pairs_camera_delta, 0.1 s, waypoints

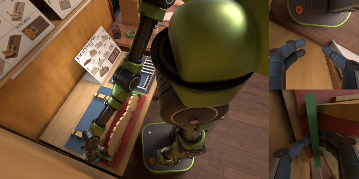R -205 400 937, 16 46 87, 36 -85 38, 8, tips 0 -12 145, 12 13 146, -12 13 146. L 244 505 1066, 10 56 82, 99 -9 -6, 34, tips 0 26 146, 12 -25 147, -12 -25 147. Base. Camera 1846, -10 -55 -83

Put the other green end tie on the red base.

R: position x=+0 y=+2 z=+3 rotation rx=+0.0 ry=-0.1 rz=+0.0 grip=-8 thumb thumb_x=+0 thumb_y=-1 thumb_z=+0 index index_x=+0 index_y=+1 index_z=+0 middle middle_x=+0 middle_y=+1 middle_z=+0 | L: position x=+0 y=-1 z=-1 rotation rx=-0.2 ry=+0.3 rz=+0.3 grip=+1 thumb thumb_x=+0 thumb_y=+0 thumb_z=+0 index index_x=+0 index_y=+0 index_z=+0 middle middle_x=+0 middle_y=+0 middle_z=+0 | base forward=+0 left=-1 turn_left=+0.0
